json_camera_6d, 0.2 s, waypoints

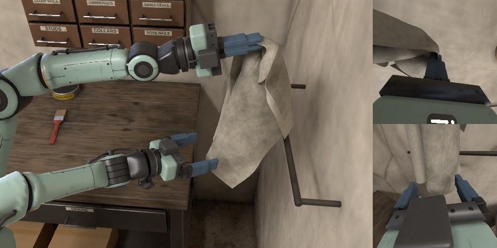R 38 66 869, 87 -16 46, 46 56 -68, 94. L 135 -162 692, 98 -16 -8, -17 -77 -61, 2. Camera 1766, 0 -77 -64
{"right": {"position": [0.038, 0.066, 0.869], "rotation": [0.146, -0.809, -0.570, 0.462, 0.565, -0.684], "gripper": 0.094}, "left": {"position": [0.135, -0.162, 0.692], "rotation": [-0.037, -0.613, 0.789, -0.175, -0.774, -0.609], "gripper": 0.002}}

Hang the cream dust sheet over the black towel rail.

{"right": {"position": [0.072, 0.057, 0.887], "rotation": [0.155, -0.811, -0.564, 0.464, 0.564, -0.683], "gripper": 0.094}, "left": {"position": [0.135, -0.162, 0.692], "rotation": [-0.037, -0.613, 0.789, -0.177, -0.773, -0.609], "gripper": 0.000}}
